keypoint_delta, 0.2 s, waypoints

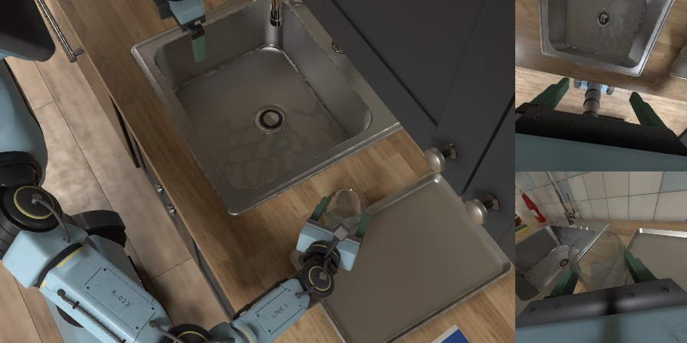R 144 1276 587, 38 34 86, 91 0 -41, 79. L -161 1037 851, 0 100 0, 50 0 -87, 110. Camera 1377, -2 88 47, 100 2 0

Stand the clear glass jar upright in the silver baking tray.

R522508467521500496499500495 L500500500
